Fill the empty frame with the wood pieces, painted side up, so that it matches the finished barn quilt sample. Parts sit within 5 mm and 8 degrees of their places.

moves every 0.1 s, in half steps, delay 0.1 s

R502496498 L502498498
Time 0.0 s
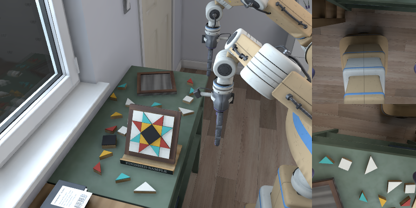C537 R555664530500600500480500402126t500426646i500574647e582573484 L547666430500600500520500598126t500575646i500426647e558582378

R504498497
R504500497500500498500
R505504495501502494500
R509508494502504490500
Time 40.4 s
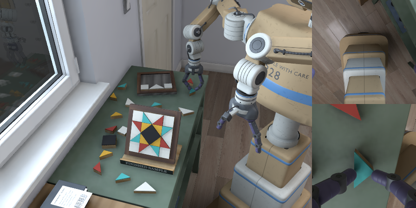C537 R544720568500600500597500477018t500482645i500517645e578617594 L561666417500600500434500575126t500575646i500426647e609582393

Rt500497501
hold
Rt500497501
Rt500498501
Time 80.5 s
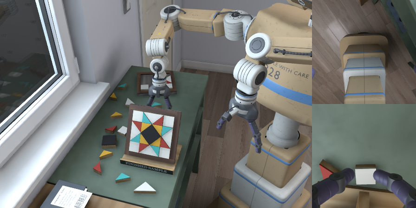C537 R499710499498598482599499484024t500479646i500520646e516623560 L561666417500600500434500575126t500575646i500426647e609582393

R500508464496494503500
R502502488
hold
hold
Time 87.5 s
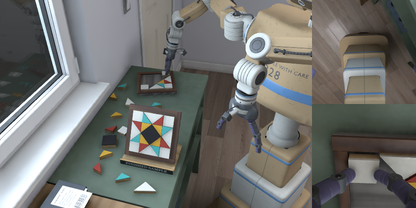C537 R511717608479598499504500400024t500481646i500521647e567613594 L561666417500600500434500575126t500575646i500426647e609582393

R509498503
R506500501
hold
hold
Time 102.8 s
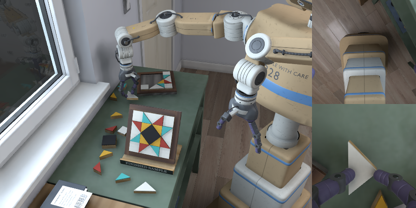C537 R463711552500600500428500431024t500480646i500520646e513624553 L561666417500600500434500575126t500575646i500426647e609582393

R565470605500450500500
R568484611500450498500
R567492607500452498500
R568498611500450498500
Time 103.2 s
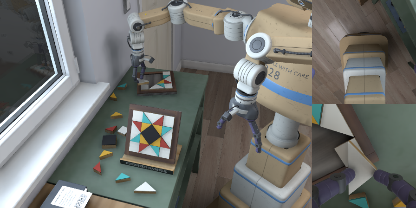C537 R476706575500600500457500410024t500480646i500520646e525618572 L561666417500600500434500575126t500575646i500426647e609582393

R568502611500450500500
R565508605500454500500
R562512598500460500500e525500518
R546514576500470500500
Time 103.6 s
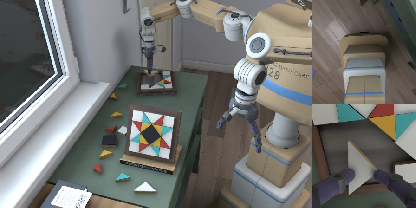C537 R492708601501600500494500400023t500480646i500520646e538614582 L561666417500600500434500575126t500575646i500426647e609582393

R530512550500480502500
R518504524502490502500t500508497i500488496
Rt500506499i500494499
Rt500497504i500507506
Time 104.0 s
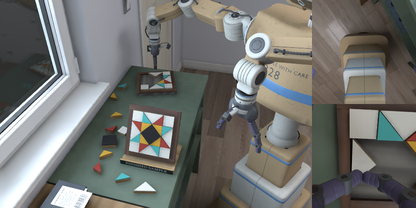C537 R495710608500600500504500400000t500491642i500504641e539615583 L561666417500600500434500575126t500575646i500426647e609582393

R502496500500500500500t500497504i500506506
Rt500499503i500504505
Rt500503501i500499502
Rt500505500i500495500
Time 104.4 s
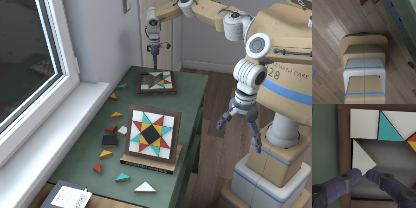C537 R495710608500600500504500400003t500490646i500510647e539615583 L561666417500600500434500575126t500575646i500426647e609582393

Rt500487500i500512500
R504500499500502500500t500482500i500518500
R504506497
R502510498500502500500
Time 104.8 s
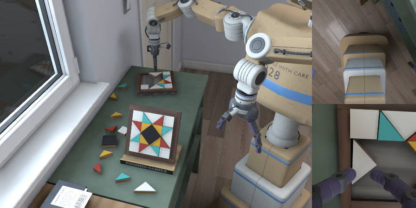C537 R495711608500600500503500400025t500478646i500519647e539615583 L561666417500600500434500575126t500575646i500426647e609582393

R502514498
R504518499500502500500
R504518499500502502500
R504514499
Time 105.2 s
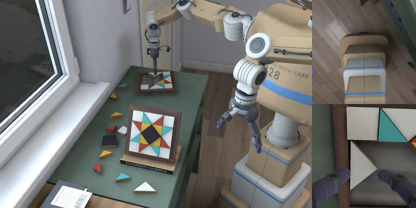C537 R495715608500600500502500400036t500474646i500526647e537617582 L561666417500600500434500575126t500575646i500426647e609582393

R504510499
R504506497
hold
hold
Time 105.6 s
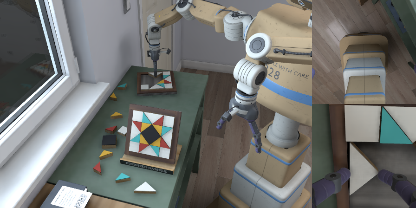C537 R495718608500600500502500400036t500474646i500526647e537617582 L561666417500600500434500575126t500575646i500426647e609582393

R504496499
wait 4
R502494498
hold
hold
hold
Rt500506500i500494500
hold
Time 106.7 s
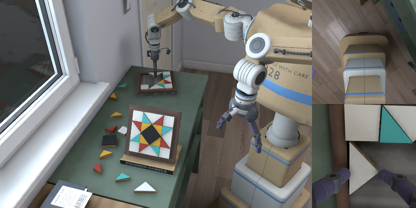C537 R495718608500600500502500400036t500474646i500526647e537618582 L561666417500600500434500575126t500575646i500426647e609582393

Rt500506500i500494500
Rt500506500i500494500
Rt500506500i500494500
Rt500503500i500494500
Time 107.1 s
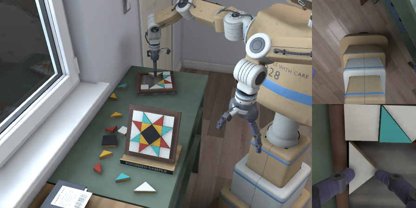C537 R495717607500600500502500400024t500481646i500521647e537617582 L561666417500600500434500575126t500575646i500426647e609582393

Rt500504498i500494498
Rt500509496i500486495
Rt500514494i500479491
Rt500515494i500478491
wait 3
R504496499
R504486499
R504472499
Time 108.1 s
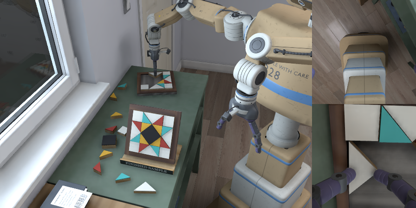C537 R495717608500600500502500400023t500481647i500521647e537617582 L561666417500600500434500575126t500575646i500426647e609582393

R504458497
R504444497
R506458497500498498500
R506492497500496498500
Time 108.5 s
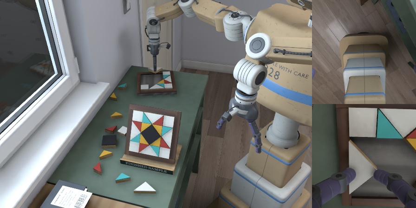C537 R495708608499600500502500400023t500481646i500520647e539614583 L561666417500600500434500575126t500575646i500426647e609582393

R502512498500496500500
R502508498
hold
hold
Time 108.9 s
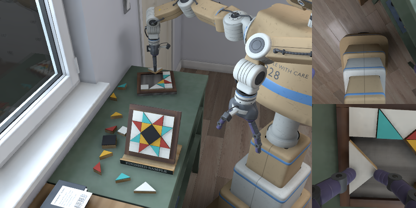C537 R495710607500600500504500400023t500481646i500520647e539614583 L561666417500600500434500575126t500575646i500426647e609582393

hold
R502500498
R500506498
R502514498
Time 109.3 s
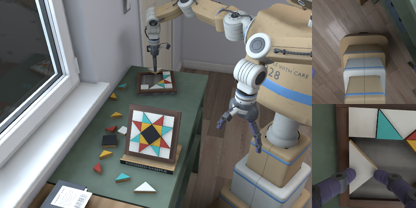C537 R495710607500600500504500400022t500481646i500520647e539615583 L561666417500600500434500575126t500575646i500426647e609582393

R502520500
R504520499
R504514497
R504508501
